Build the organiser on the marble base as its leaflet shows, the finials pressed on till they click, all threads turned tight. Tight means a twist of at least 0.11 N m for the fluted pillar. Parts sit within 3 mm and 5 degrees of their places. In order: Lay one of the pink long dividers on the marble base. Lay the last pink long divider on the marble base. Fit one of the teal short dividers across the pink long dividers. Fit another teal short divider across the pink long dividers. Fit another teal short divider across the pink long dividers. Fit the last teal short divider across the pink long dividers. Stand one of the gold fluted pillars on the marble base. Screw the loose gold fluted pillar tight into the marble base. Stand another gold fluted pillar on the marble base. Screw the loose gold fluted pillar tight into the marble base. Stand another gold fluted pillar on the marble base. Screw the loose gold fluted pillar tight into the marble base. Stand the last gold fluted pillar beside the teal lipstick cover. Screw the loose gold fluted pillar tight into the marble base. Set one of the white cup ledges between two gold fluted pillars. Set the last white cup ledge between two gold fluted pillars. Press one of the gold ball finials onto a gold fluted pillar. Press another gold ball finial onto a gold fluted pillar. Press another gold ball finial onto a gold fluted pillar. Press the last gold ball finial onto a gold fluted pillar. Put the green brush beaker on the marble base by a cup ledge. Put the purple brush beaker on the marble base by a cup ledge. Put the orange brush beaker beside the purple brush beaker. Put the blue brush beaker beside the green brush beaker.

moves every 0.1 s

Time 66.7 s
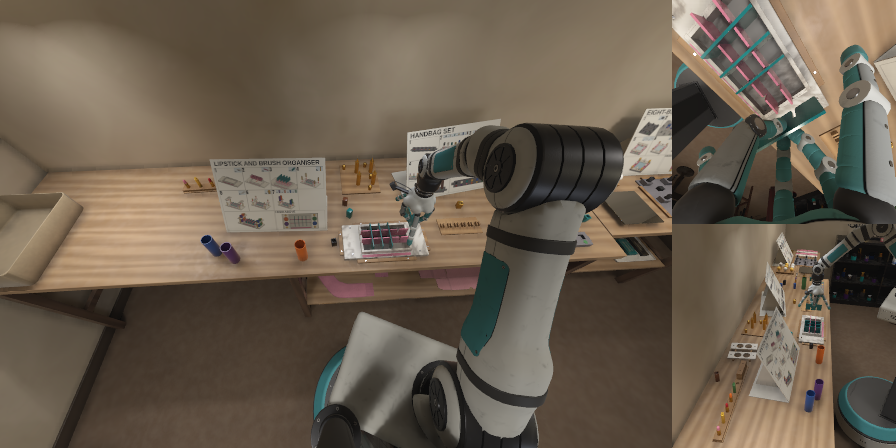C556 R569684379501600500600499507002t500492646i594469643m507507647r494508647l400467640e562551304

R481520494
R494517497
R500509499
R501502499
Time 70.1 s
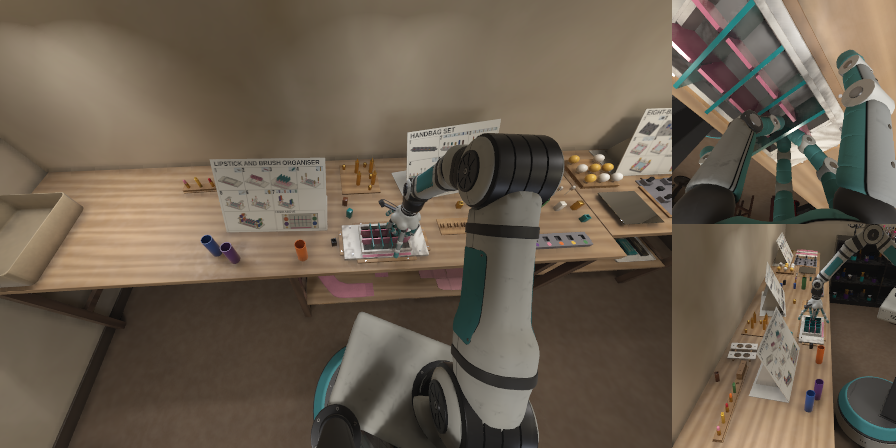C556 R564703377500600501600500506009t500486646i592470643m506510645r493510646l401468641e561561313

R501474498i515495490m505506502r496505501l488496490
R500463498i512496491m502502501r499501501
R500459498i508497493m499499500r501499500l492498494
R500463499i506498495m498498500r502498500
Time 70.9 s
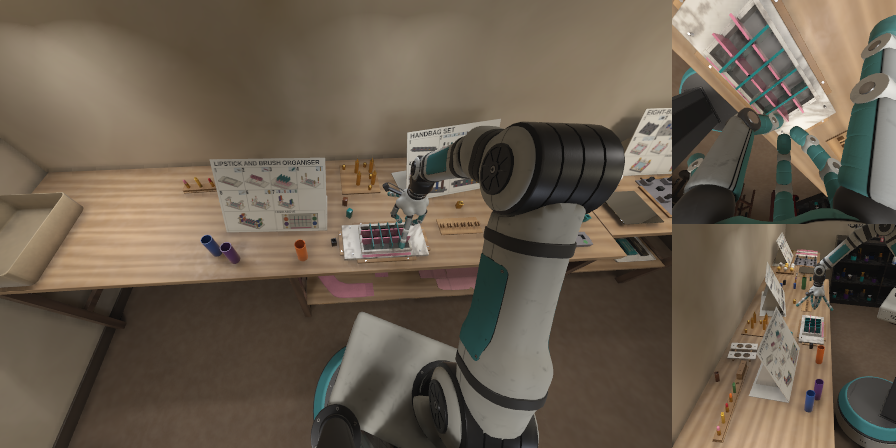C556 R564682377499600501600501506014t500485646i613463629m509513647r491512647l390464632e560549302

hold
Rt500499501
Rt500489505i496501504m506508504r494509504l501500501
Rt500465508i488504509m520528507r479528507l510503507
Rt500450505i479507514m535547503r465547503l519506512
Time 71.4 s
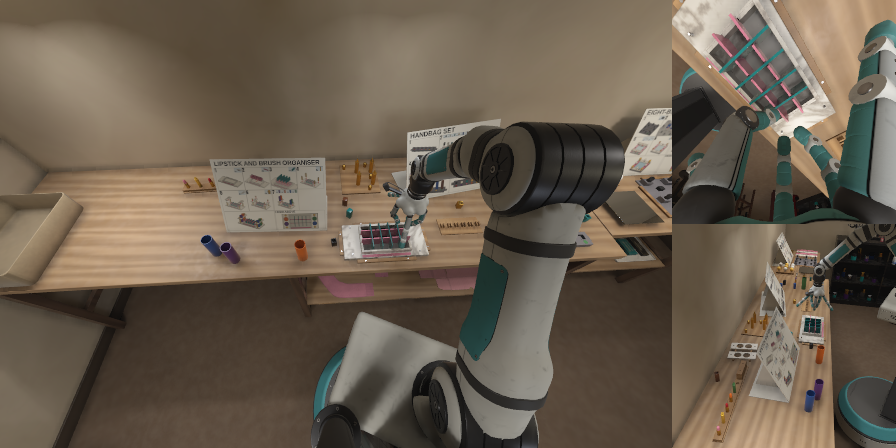C556 R564682377499600501600501506039t500471652i608465633m516522651r484522651l392465634e560549302

Rt500443496i478507513m536550496r464550496l521507512
Rt500458493m526535493r475535493l515505508
Rt500476493i492503504r487518494
Rm505507497
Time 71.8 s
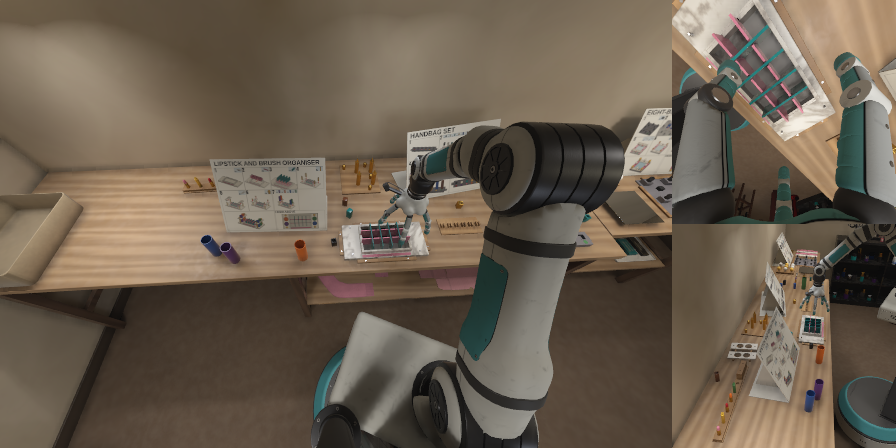C556 R564682377499600501600501506158t500412648i587471646m551570648r449570648l413472646e560550302

hold
hold
R507499502500495500500t500506500i498501500m499499499r501499499l502501500
R516498506500487500500t500511501i494502500m497496500r503496500l505502500
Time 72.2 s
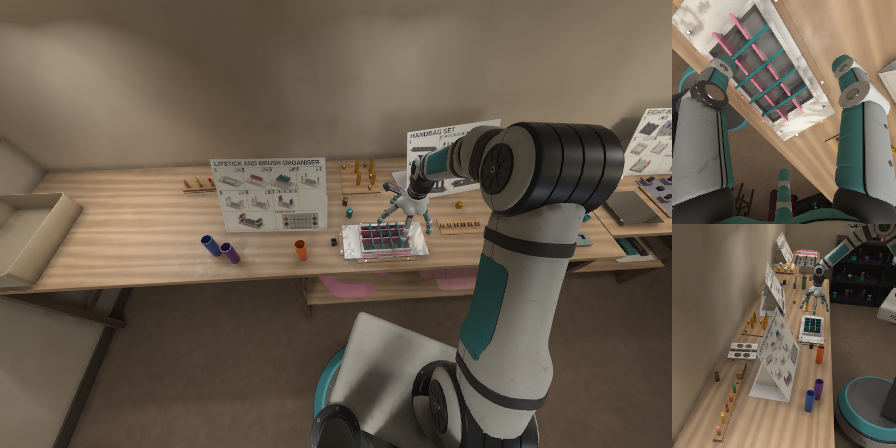C556 R565682378499600501600501509158t500411646i585472647m552572647r448572647l415472647e561550302

R528497511501478500500t500512500i492503500m495494500r505494500l508503500
R539497516501470500500t500510500i491503500m495493500r506493500l509503500
R546496520500463500500t500506500i491503500m494492500r506492500l510503500
R549496521500460500500t500505500i490503500m494491500r506492500l510503500
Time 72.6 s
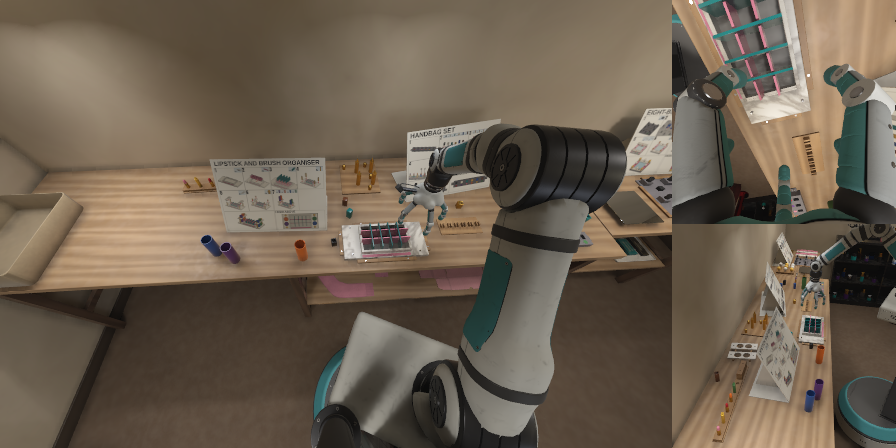C556 R580681385499600501587501550137t500425647i574476647m546563647r455563647l426476647e568554306

R545496519500463500500i490503500m494491500r506491500l510503500
R538496515500469500500t500504500i489503500m494491500r506491500l510503500
R526497510501478499500t500506500i489503500m494492500r506491500l511503500
R516498505501486499500t500507500i489504500m494491500r507491500l511503500
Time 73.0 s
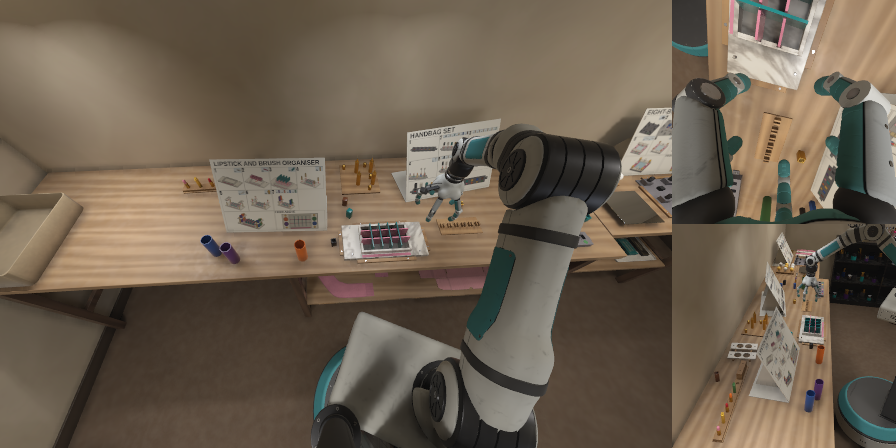C556 R596680392498600500555501583117t500430647i561480647m538552647r462552647l438480647e575560310

R508498502t500508500i489504500m493491500r507491500l511504500
Rt500508500i489504500m493491500r507491500l511504500
R500500499500500500500t500508500i489503500m493491500r507490500l511504500
Rt500508500i489503500m493491500r507490500l511503500
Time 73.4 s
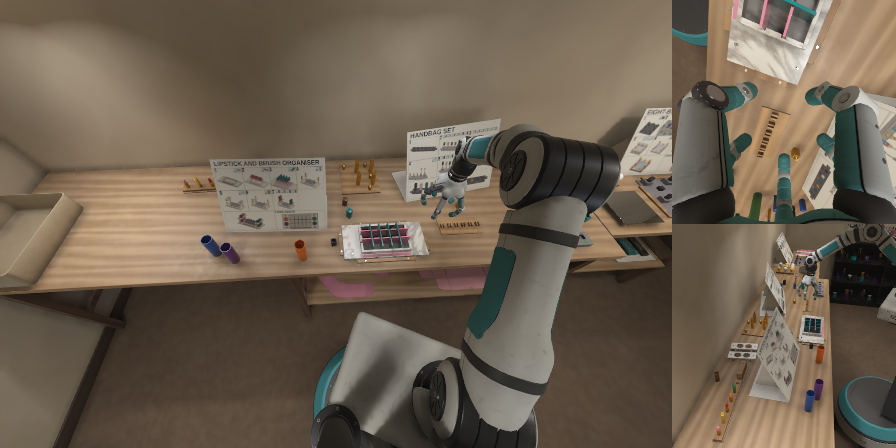C556 R598680393498600500551501586092t500441647i548484647m530542647r470541647l452484647e576561310

Rt500509500i489504500m493491500r507490500l511503500
Rt500510500i489504500m493491500r507491500l511504500
Rt500510500i489504500m493491500r507491500l511504500
Rt500510500i489504500m493490500r507491500l511504500
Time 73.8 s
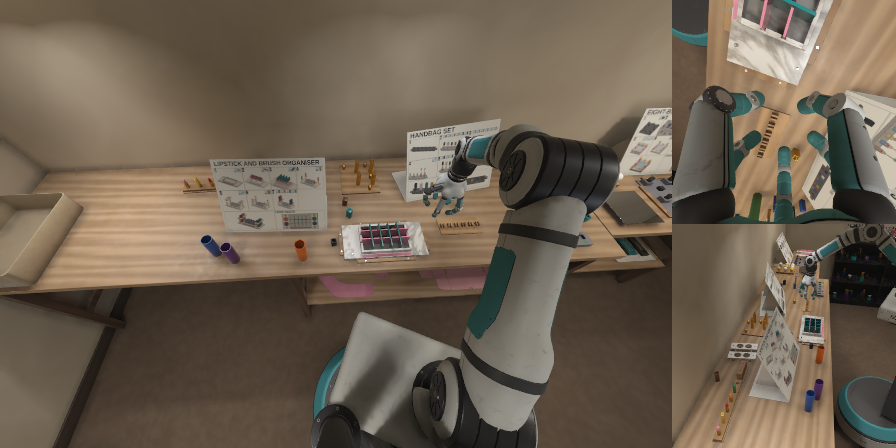C556 R598680393498600500551501586065t500453647i535489647m522531647r479530647l465489647e576561310

Rt500511500i489504500m493490500r507490500l511504500
Rt500511500i494502500m496494500r503495500l506502500 B503501506
Rt500511499i495501499m497495499r503496499l505502499 B509503519
R500499500t500511499m498497499 B516505535
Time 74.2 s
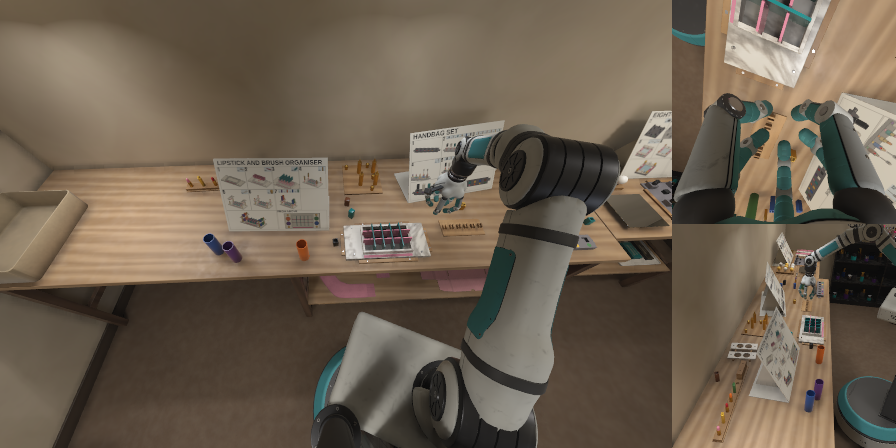C556 R598680393498600501551500586043t500466647i526492647m516522647r484522647l474492647e575561311

Rt500502499i495501498m497495498r503495498l505501498 B522507549
Rt500508496i484505493m490486493r510486493l516505493 B526509560
R500499499t500501500i500500501m500500501r500500501l500500501 B529510567
Rt500501502i504499502m503504502r497504502l496499502 B531511570
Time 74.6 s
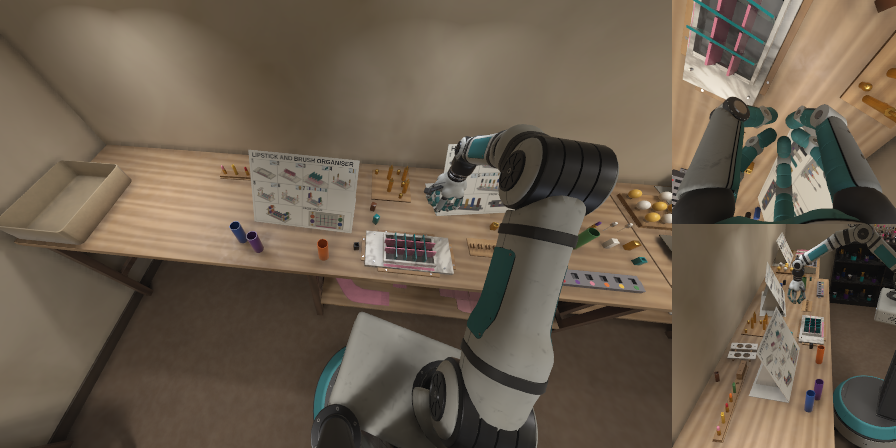C556 R598680393498600500551501586023t500474644i516495643m510513644r490514643l484495643e575561311

Rt500500502 B530511570
Rt500502499i498501498m498498498r502498498l503501498 B528510565
Rt500502500i502500500m501501500r499501500l499499500 B524508556
Ri502499501r499501501l498499501 B519506543
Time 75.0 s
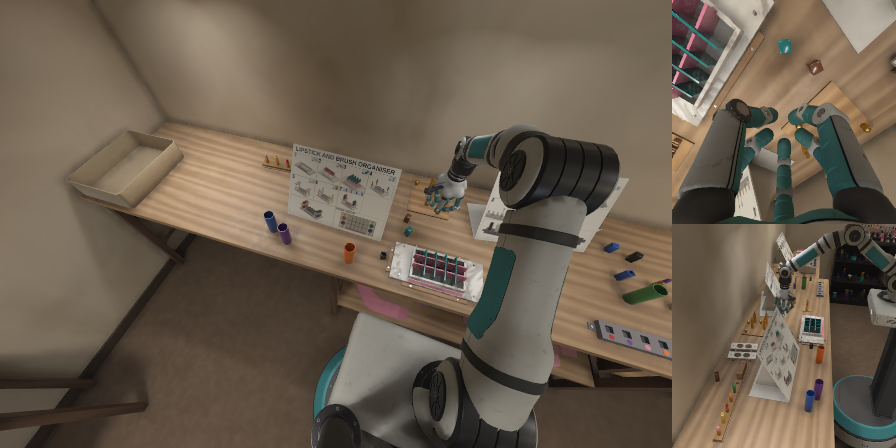C556 R598680393499600500551501586030t500475646i521493645m513518645r487518645l479493645e575561310

B513504529
B506502513
hold
hold
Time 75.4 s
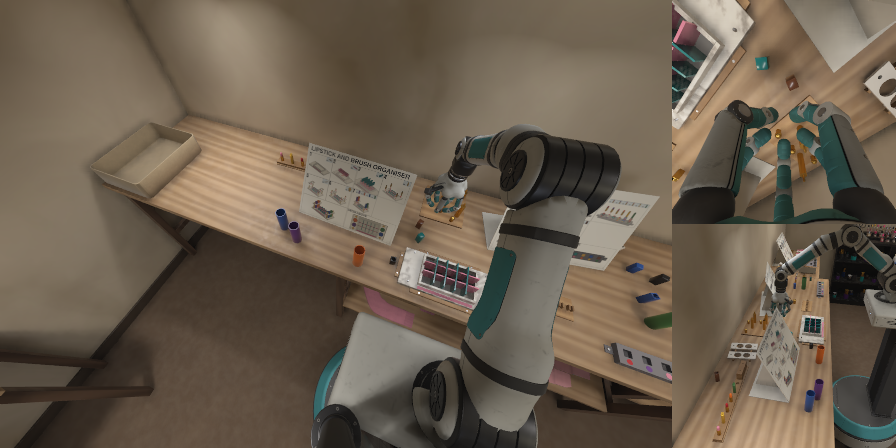C556 R598680392499600500551501586033t500475646i524492647m515520646r486520647l476492647e576561310

hold
hold
hold
hold
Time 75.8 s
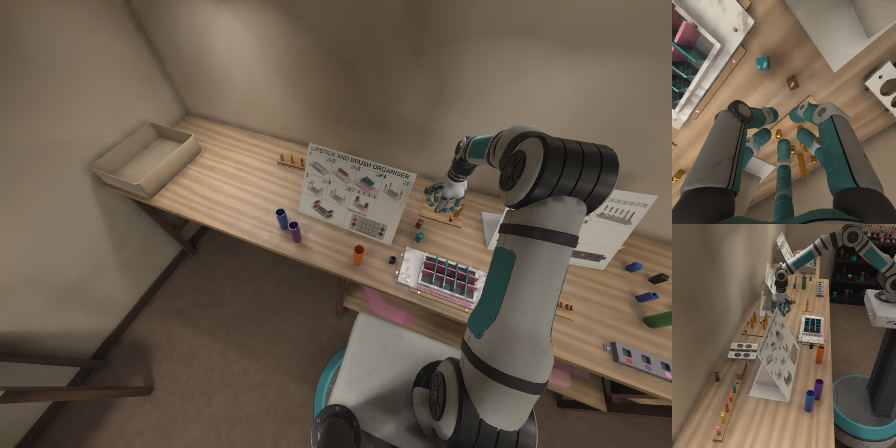C556 R598680393498600500551501586033t500475646i524492647m515520646r486520647l476492647e576561310

hold
R508496502500494500500
R518494506500486500500
R532490512500476500500
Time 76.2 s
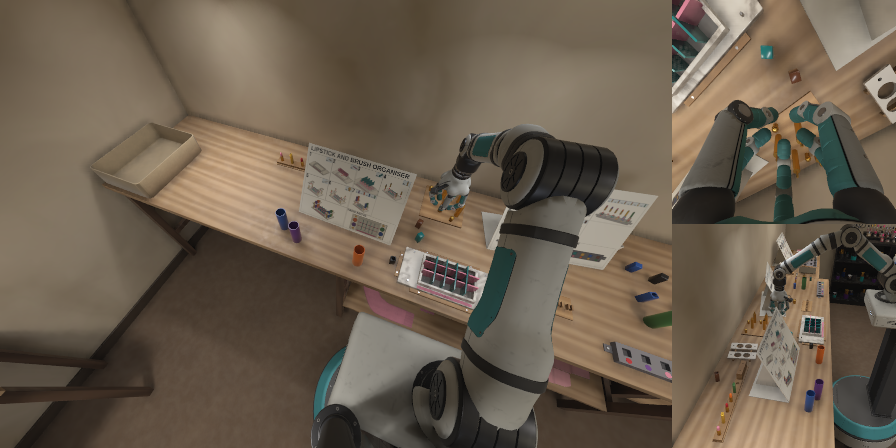C556 R603678395498600500538501593033t500475646i524492647m515520646r485520647l476492647e577562311

R543486518500468499500
R552484522500461499500
R555485523501457499500
R549493520501462500500
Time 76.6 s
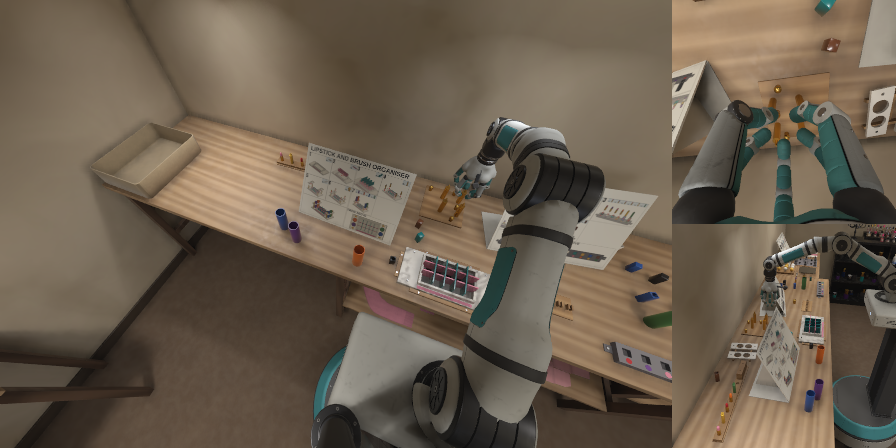C556 R625672405499600500481500598033t500475646i524492647m515520646r485520647l476492647e586574316

R538502515501470499500
R522509508501481499500
R509512503500490499500
R502508500
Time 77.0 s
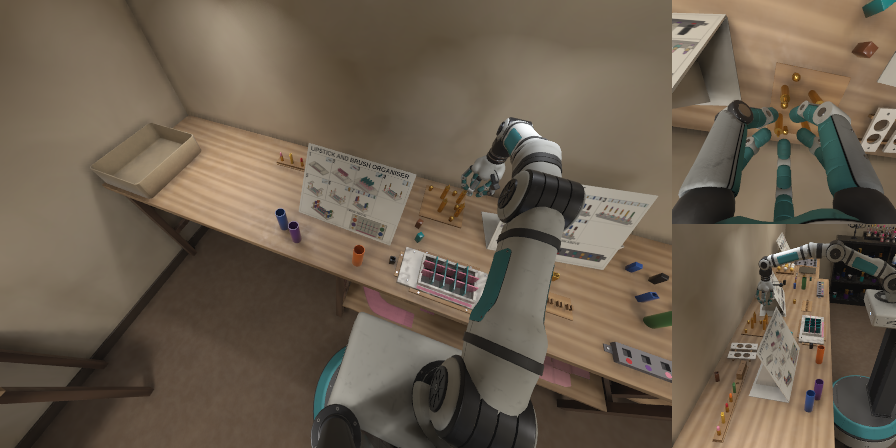C556 R633677408500600499457501590033t500475646i524492647m515520646r485520647l476492647e591586319

R500503499501499500500
hold
R500499499
R500499499500500500500
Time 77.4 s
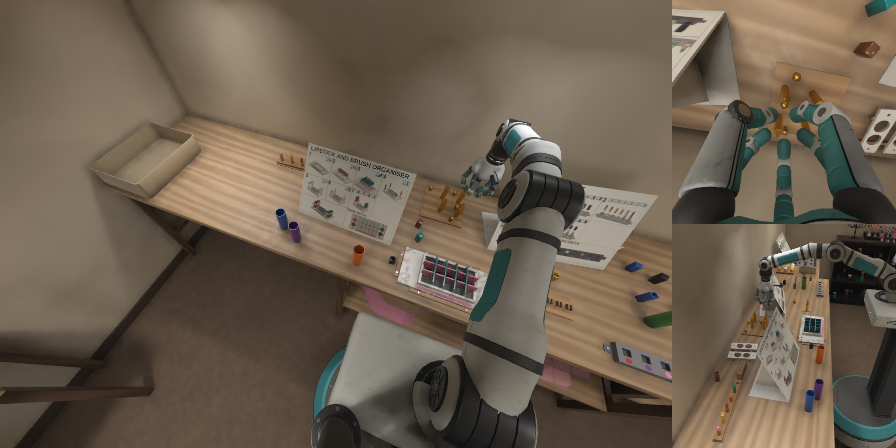C556 R633677409500600500457500590033t500475646i524492647m515520646r485520647l476492647e592586319

hold
hold
R499510498
R498523497
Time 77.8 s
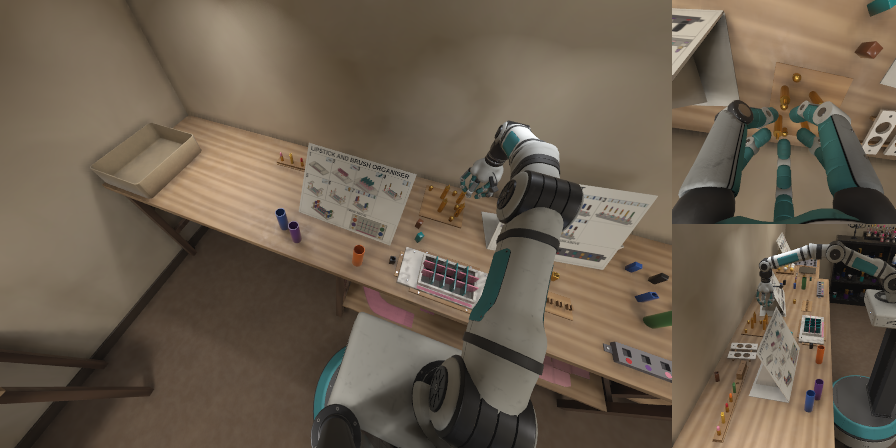C556 R633680409500600500456500590033t500475646i524492647m515520646r485520647l476492647e592587320

R498535495
R498539495
R499535496
R499528498
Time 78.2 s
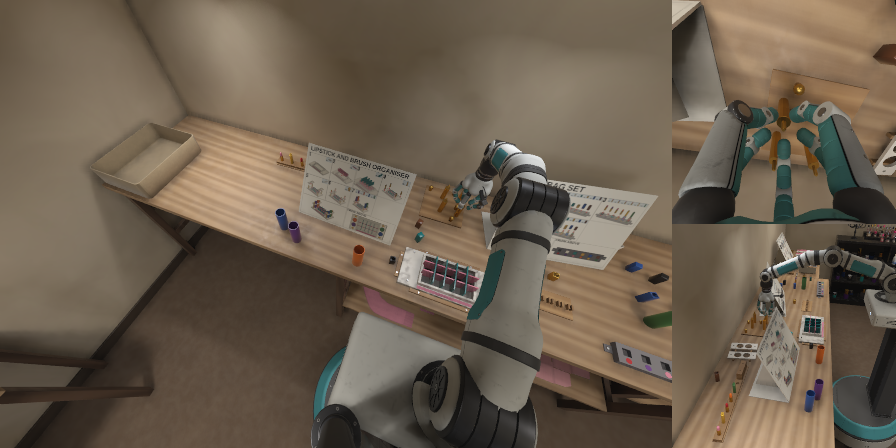C556 R632696407500600500456500590033t500475646i524492647m515520646r485520647l476492647e592593321

R500522499
R500517499
R500509498
hold
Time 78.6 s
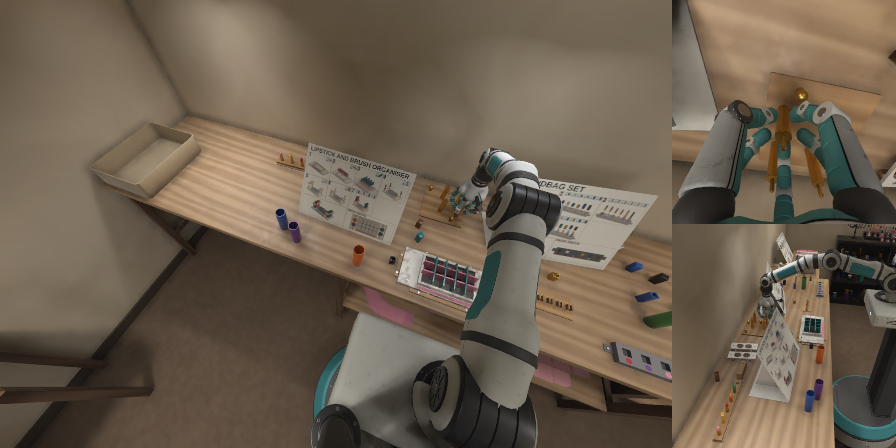C556 R632702407500600500456500590033t500475646i524492647m515520646r485520647l476492647e593597322

hold
R500499499t500501500i499501500m499499500r501498500l502501500
Rt500505500i495502500m497497500r503496500l505502500
Rr503496500
Rt500505500i495502500m497496500r503495500l505502500
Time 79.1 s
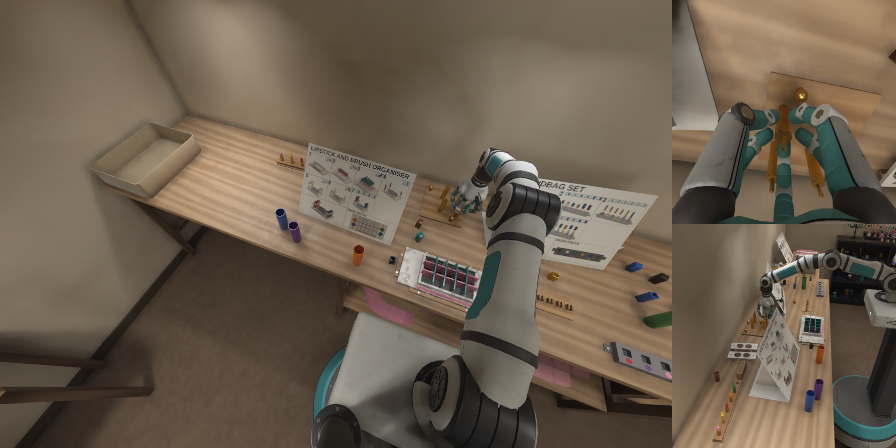C556 R632702407500600500456500590026t500479647i520493647m513518646r487517647l480494647e593597322

Rt500505500i495502500m497496500r503495500l505502500
Rt500505500i495502500m497496500r504495500l505502500
Rt500505500i495502500m497496500r504495500l506502500
Rt500499500i497501500m497496500r501499499l501500499
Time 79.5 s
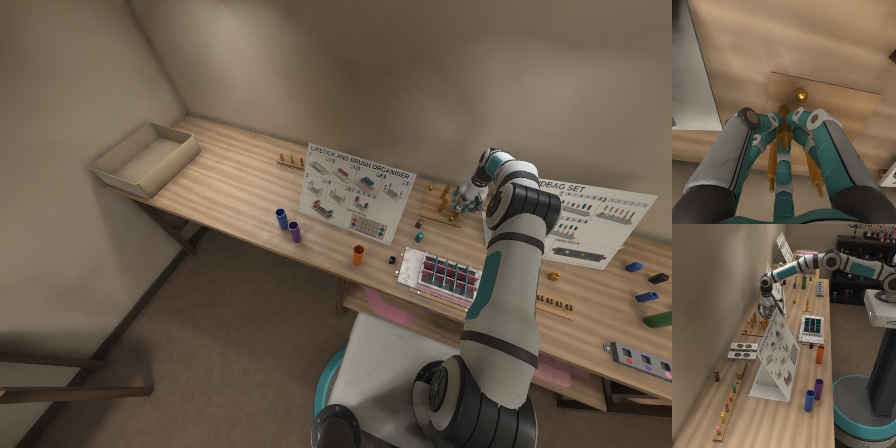C556 R632702407500600500456500590017t500484647i516495647m510514647r490513648l484495648e593597323

Rt500504498i494502497m497496498r505494496l506502497
Rt500513493i483505489m491487490r511485489l517505489
Rt500520488i474508482m486480483r517478482l526508482
Rt500516491i479507486m489484487r514481485l522507486
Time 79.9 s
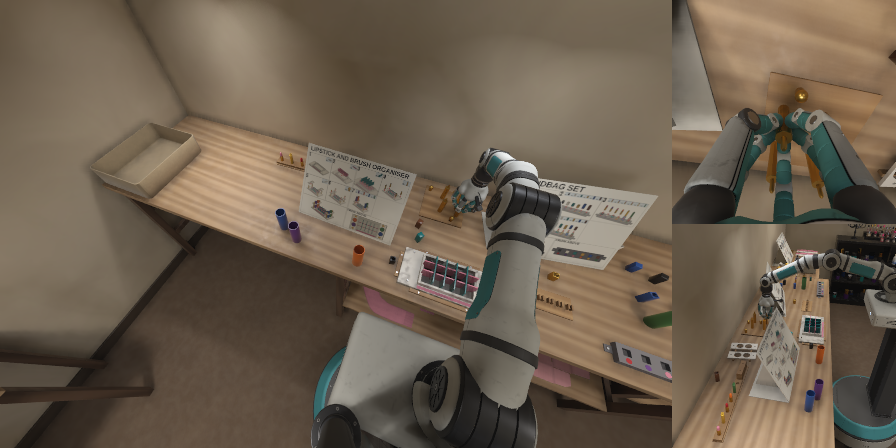C556 R632702407500600500456500590014t500485646i514496647m509512646r491512647l486496646e593597323

R500497499t500515491
R500488499i479506486r513482486l521506487
R500477498500499500500
R500465494500493500500
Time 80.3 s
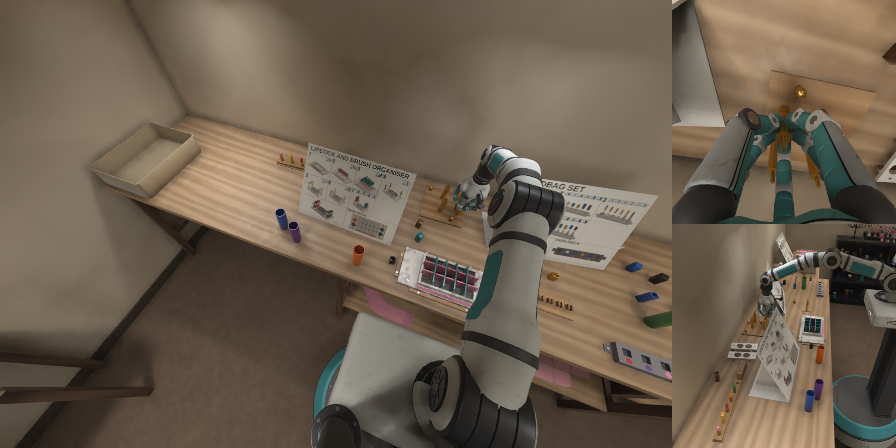C556 R632698407500600500456500590014t500485646i514496647m509512646r492512647l486496647e592594322

R500458487500486500500
R500456474500481500500t500516490i478506485m488483487r513480485l522506485
R499460460500478500500t500515491i479506486m489485488r513481486l521506486
R498470448500476500500t500516490i478506485m488483487r513480485l522506485
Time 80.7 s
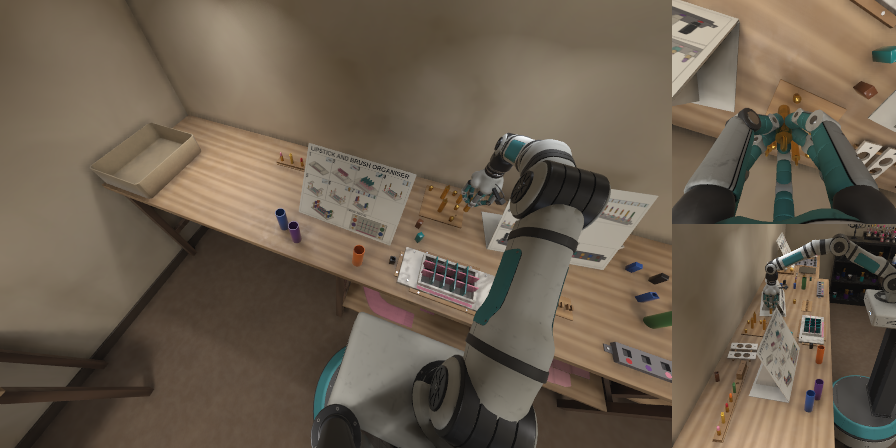C556 R632680397500600500434500575013t500485646i514496646m509512646r491512647l486496646e591574313

R498480441499476500500t500519488i474507481m486480483r516477481l526508482
R498489436499475500500t500521486i472508479m484478481r517475478l528508479
R498495434499474500500
R497499433499474501500
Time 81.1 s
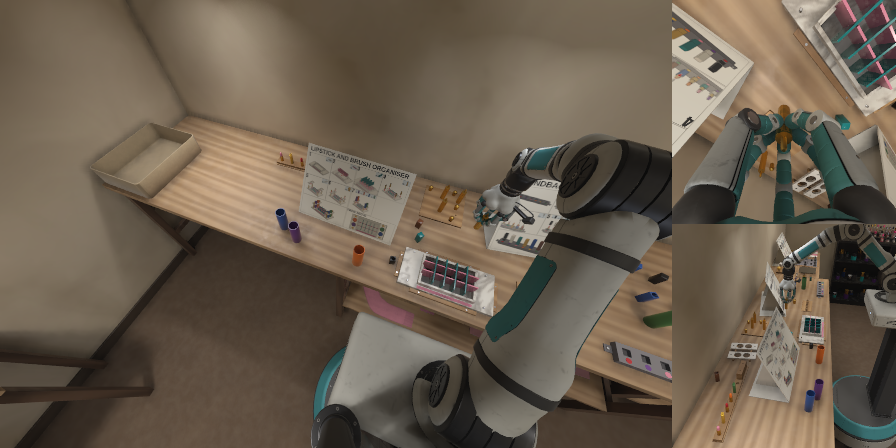C556 R631675371501600501411500545013t500485646i514496646m508512646r491512647l486496646e588554298

R497500433499475501500t500520487r517475479
R498499433499475500500
R498499433499474500500
R498500433499474500500
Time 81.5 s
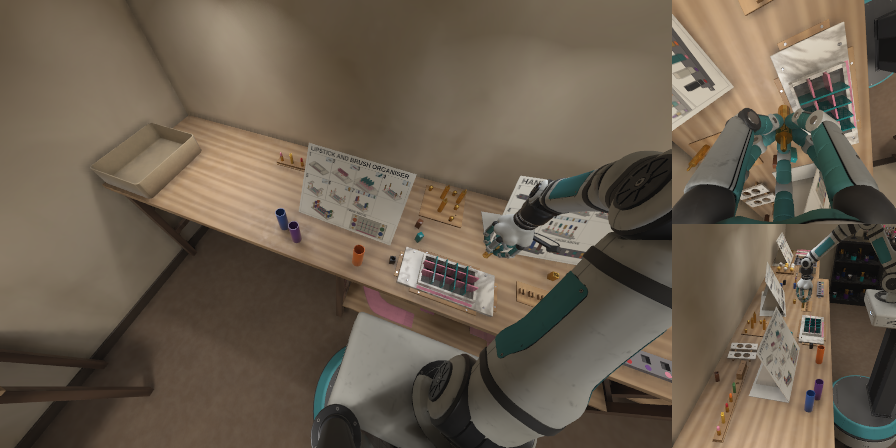C556 R630675342500600500400500509013t500485646i514496646m508512646r491512647l486496646e585542283

R497502434500474500500
R497509439500475500500
R498519446499477500500
R499529460499479500500
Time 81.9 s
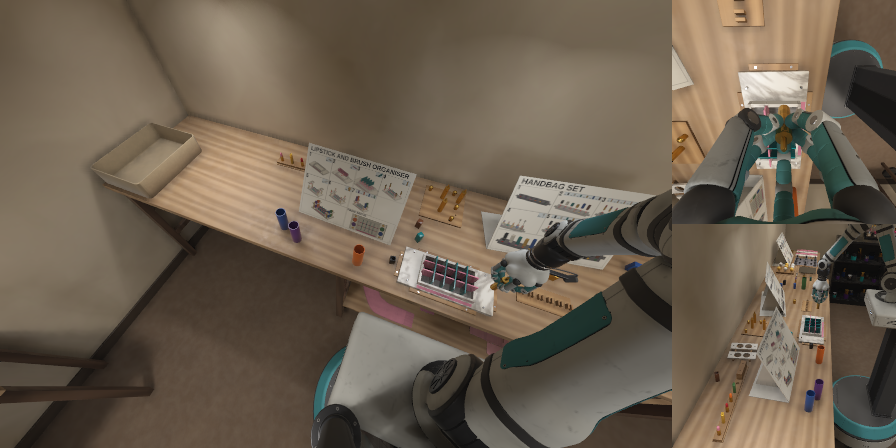C556 R629680316500600501404500472013t500485646i514496646m508512646r491512647l486496646e584537272

R499535473499482500500
R499530486499488500500
R500521495500494500500
R500510499
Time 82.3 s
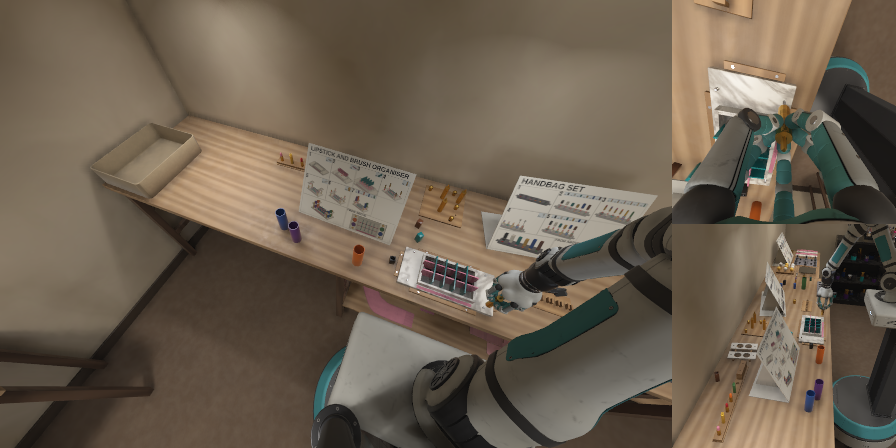C556 R629692309499600500411500454013t500485646i514496646m508512646r491512647l486496646e591541275

Rt500516491i477505485m489483487r513480485l522507486
R500499499500500499500t500515491i479504486m490484488r512482486l520506487
hold
hold
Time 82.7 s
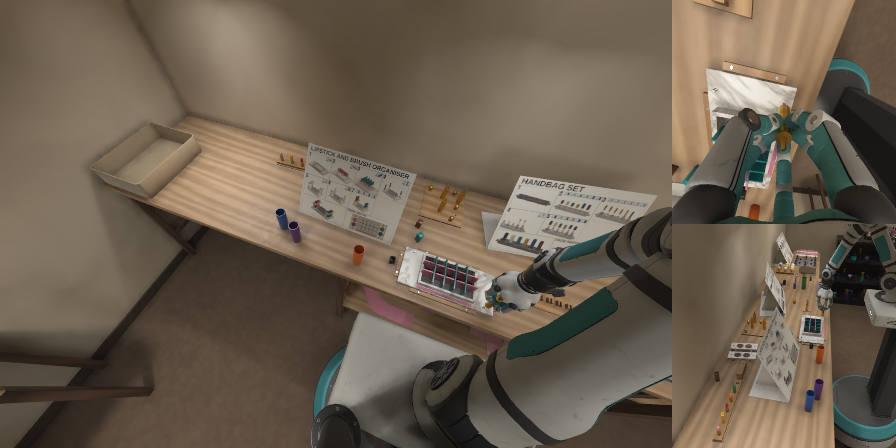C556 R629693309500600500411500454013t500485646i514495646m509512646r491512647l486496646e592542276

hold
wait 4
R498505500
R498511500m489485489r512482487
R498511499
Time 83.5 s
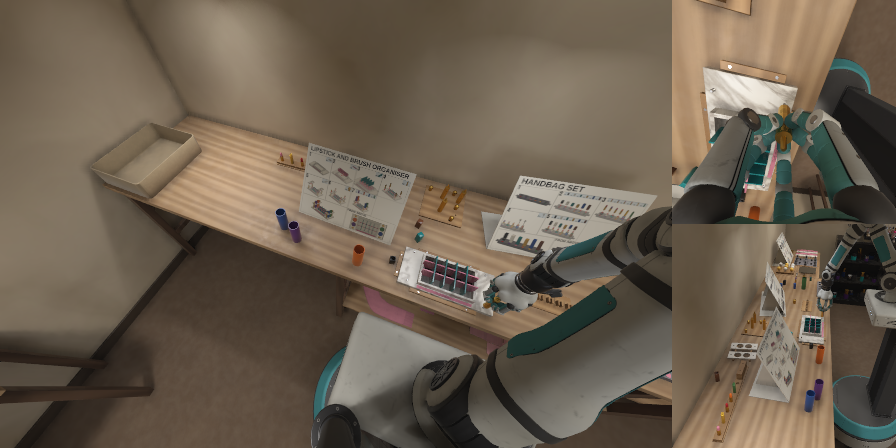C556 R628696309500600500411500454013t500485646i514495646m509512646r491512647l486496646e593543277

R500508499
R500507499
R500507499
hold
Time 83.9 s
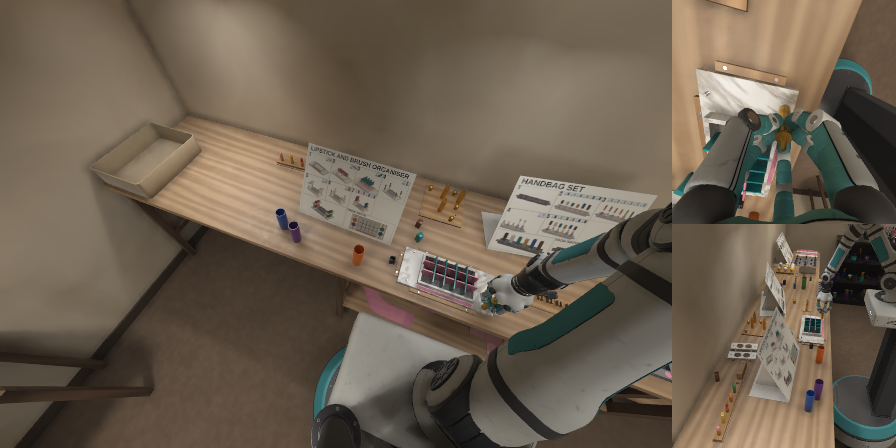C556 R628700309500600500411500454013t500485646i515495646m509512646r492512647l486496646e595545279

hold
Rl520505487
Rt500517489i476506484m487482486r513479484l523506485
Rt500519488i474506482m486481484r514477482l525506483
Rt500517489i476506484m487482486r513479484l523506485
R499500499500503501500t500515491i478505486m488484488r511481486l521505487
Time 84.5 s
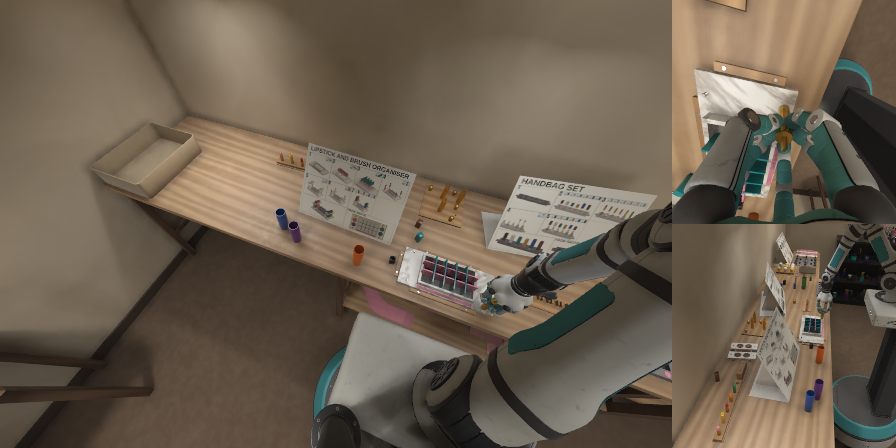C556 R628700309500600500411500455013t500485646i515495646m509512646r492512647l486496646e595545280

R499500499500522501500t500514492i479504488m489486490r510482488l519505489
R499500499500542500500t500513493i481504489m490487491r509484490l517504490
R499500499500551500500i482504489m491488491
R499500500500553500500t500512493i482504490m491489492r508485490l516504491
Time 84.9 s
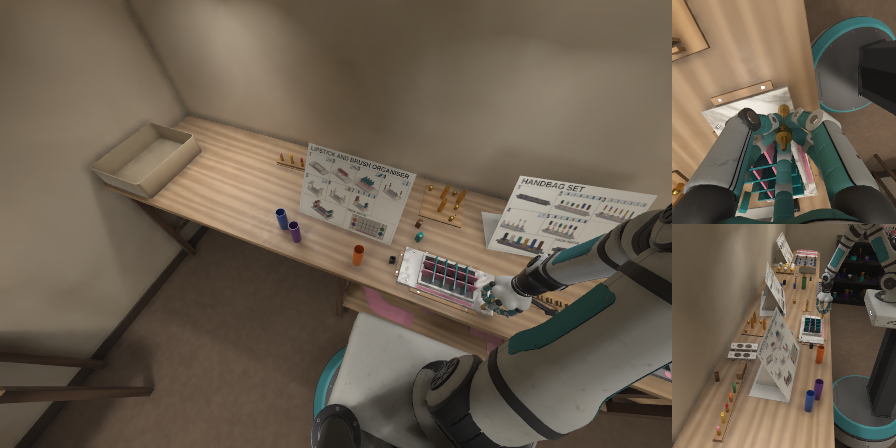C556 R628700309500600500401500513014t500484646i515495646m509512646r491512647l486495647e595545279

R499500499499553500500i483504490r508485491
R499500499499552500500m492489492r508486491
R499500499500553500500
R499500499500553500500i483503490
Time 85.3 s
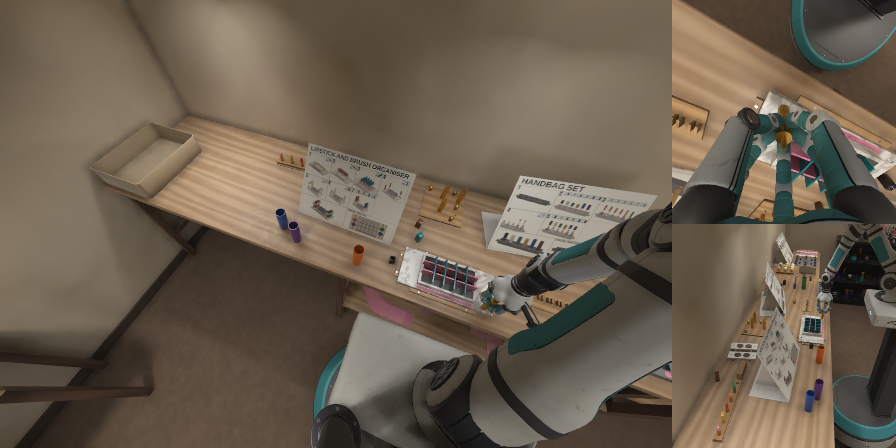C556 R628700309500600500440500580014t500484646i515495647m509512646r491512647l486495647e595545279

R499500499500553500500m492490493
R499500499500552500500
R499500499500552500500
R499500499500553500500
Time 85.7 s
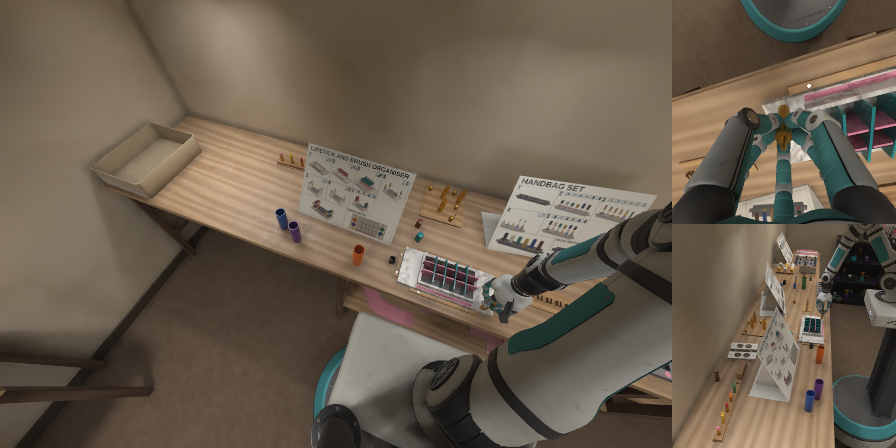C556 R628700309500600500514500599014t500484646i514495646m509512646r491512647l485495647e595545279

R499500499500553500500
R499500499500553500500
R499500499500553500500
R499500499500553500500
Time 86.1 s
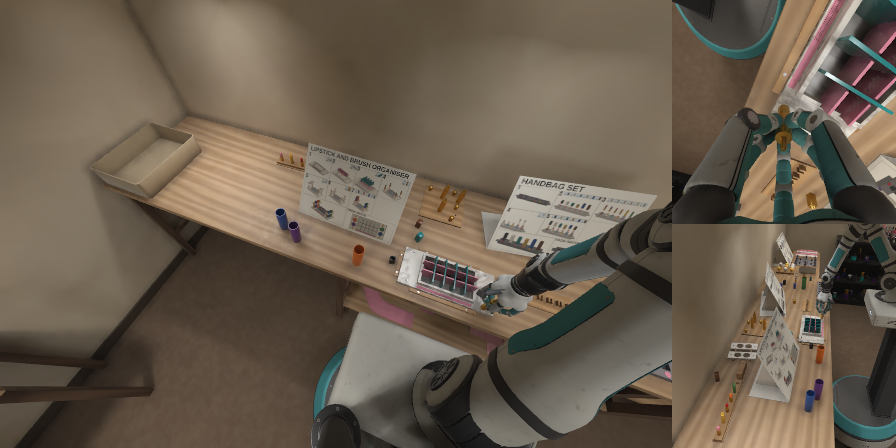C556 R628700309500600500574500567014t500484646i514495646m509512646r491512647l485495647e595545280

R499500499500552500500
R499500499501552500500
R499500499501553500500
R499500499500553500500
